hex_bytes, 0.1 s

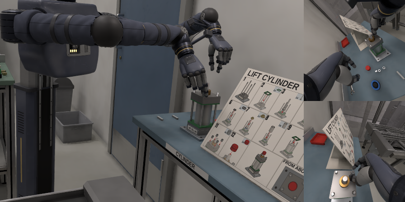R 202 260 1141, 40 91 4, 9 0 -100, 9, tips 15 30 124, 16 64 126, 7 43 73, -10 40 66, -21 39 60. L 272 211 1356, 0 100 0, -45 0 89, 12, tips 15 -28 124, 15 -66 126, 7 -43 74, -10 -40 66, -22 -39 59. Base. Camera 427, 2 26 97, 100 -9 0

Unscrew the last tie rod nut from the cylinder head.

800800800800800800ED17FF8228008017D6801800800800800800800800800800800800800800800800E05800800800800800800800800800800800800800800800800800800
